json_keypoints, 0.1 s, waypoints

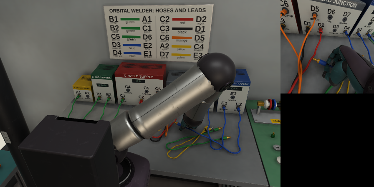R 512 -195 22, 17 37 -91, 91 -42 0, 0, tips 18 36 106, 19 56 107, 6 45 67, -9 41 59, -21 41 54. Base. Camera -368 -211 761, 83 21 -53, 21 -98 -5
{"arm": {"points": [491.9, -240.2, 131.1, 503.0, -191.2, 21.6, 521.2, -199.5, 21.6], "thumb": [17.6, 35.9, 105.8], "index": [18.7, 55.5, 107.5], "middle": [6.4, 44.5, 67.2], "ring": [-9.5, 41.3, 59.4], "little": [-21.3, 40.6, 53.8]}, "base": [0.0, 0.0, 0.000]}

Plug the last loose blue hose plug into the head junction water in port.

{"arm": {"points": [484.1, -241.4, 198.9, 508.7, -197.4, 89.5, 523.7, -210.6, 89.4], "thumb": [17.6, 38.0, 104.7], "index": [18.7, 53.5, 106.2], "middle": [6.3, 43.7, 66.2], "ring": [-9.6, 41.5, 59.3], "little": [-20.9, 40.9, 53.4]}, "base": [0.1, 0.1, 0.000]}
